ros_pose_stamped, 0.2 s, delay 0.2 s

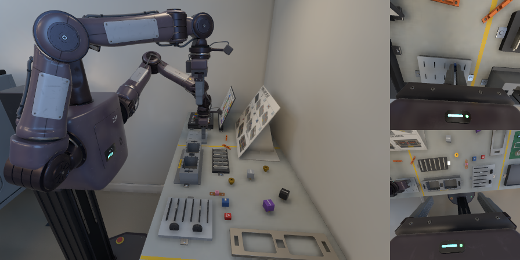R 437 80 355, 0 0 -100, 0 -100 0, 110. L 431 414 29, 0 0 -100, 1 -100 0, 4. Base. Camera 481 -571 536, -9 90 -43, 100 9 -2
right_pose: {position: {x: 0.4369, y: 0.0796, z: 0.3550}, orientation: {x: 1.000, y: 0.000, z: -0.001, w: 0.001}}
right_gripper: {position: 0.1100}
left_pose: {position: {x: 0.4312, y: 0.4143, z: 0.0285}, orientation: {x: 1.000, y: 0.003, z: 0.001, w: 0.002}}
left_gripper: {position: 0.0044}
base: {forward: 0.0000, left: 0.0000, turn_left: 0.000}

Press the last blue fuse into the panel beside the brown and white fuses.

right_pose: {position: {x: 0.4369, y: 0.0796, z: 0.3550}, orientation: {x: 1.000, y: 0.000, z: -0.001, w: 0.002}}
left_pose: {position: {x: 0.4273, y: 0.4254, z: 0.0671}, orientation: {x: 1.000, y: 0.003, z: 0.002, w: 0.002}}
left_gripper: {position: 0.0004}
base: {forward: -0.0001, left: -0.0001, turn_left: 0.000}
